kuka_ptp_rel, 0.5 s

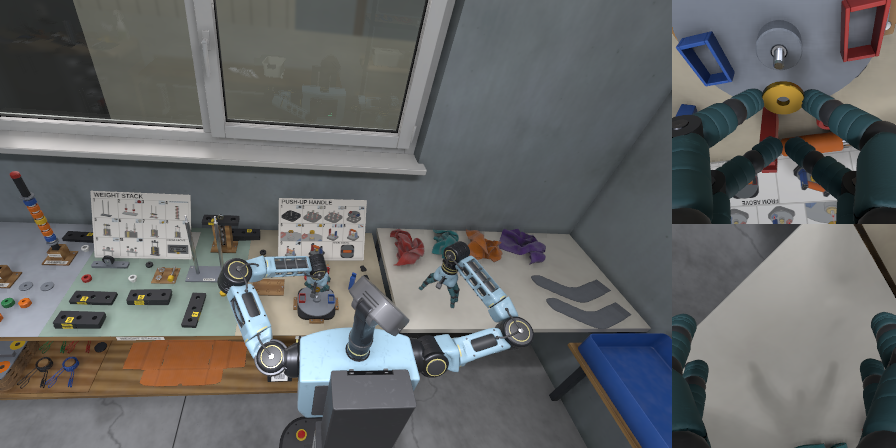R joints -21 99 43 113 -73 106 161, 378 -382 207, -1 0 -100, 65 76 -1, 112, tips 19 -66 131, 19 66 131, -19 66 131, -19 -66 131. L joints 115 34 -114 111 -94 63 153, 503 77 100, 37 -10 -92, 25 97 0, 22, tips 19 18 131, 19 -20 132, -19 -9 128, -19 8 128. Torso joints 538. Base. Camera -457 186 1236, 76 -12 -64, -7 -99 10

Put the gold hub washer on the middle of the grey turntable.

R: PTP_REL {A1 0.03, A2 -0.07, A3 0.00, A4 0.02, A5 -0.03, A6 0.04, A7 -0.01}
L: PTP_REL {A1 -0.12, A2 0.13, A3 -0.06, A4 0.09, A5 -0.20, A6 -0.06, A7 0.02}
L: GRIP(7.7)
L: SET_thumb({thumb_x 0.0, thumb_y 2.9, thumb_z 1.2})
L: SET_index({index_x 0.0, index_y -3.5, index_z 1.6})
L: SET_middle({middle_x 0.0, middle_y -3.7, middle_z 1.5})
L: SET_ring({ring_x 0.0, ring_y 3.6, ring_z 1.6})
